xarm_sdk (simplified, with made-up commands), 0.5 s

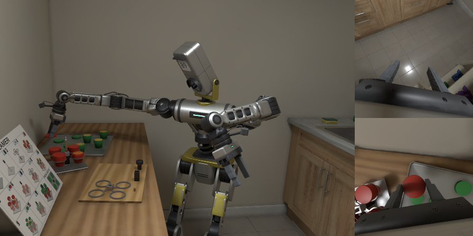R 346 -743 110, 26 -21 -94, -62 -78 0, 57. L 572 298 179, 11 58 -81, 98 -19 0, 72. Base. Camera 1516 439 607, -90 -36 -24, -38 92 4
right.set_servo_cartesian([346.3, -742.8, 109.8, 179.9, -19.9, -38.6])
right.set_gripper_position(443)
left.set_servo_cartesian([571.9, 298.2, 178.7, -179.9, -36.0, 78.9])
left.set_gripper_position(555)
base.move(0.0, 0.0, 0.0)

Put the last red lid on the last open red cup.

right.set_servo_cartesian([373.6, -619.1, 173.3, 179.9, -19.5, -36.7])
right.set_gripper_position(424)
left.set_servo_cartesian([571.9, 298.4, 178.6, -179.9, -36.0, 78.9])
